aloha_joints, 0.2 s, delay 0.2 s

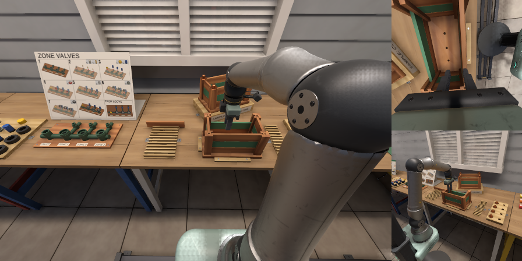R joints 9 10 12 104 -2 66 -85, 488 15 1012, 0 0 -100, -100 1 0, 30. Torso joints 432. Base. Camera 14 151 1446, 71 1 -71, 1 -100 0
[0.153, 0.182, 0.211, 1.816, -0.043, 1.146, -1.492, 0.27, 0.432, 0.000, 0.000, 0.000]

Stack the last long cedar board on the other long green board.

[-0.026, 0.365, 0.272, 1.594, -0.104, 1.197, -1.246, 0.27, 0.432, 0.000, 0.000, 0.000]
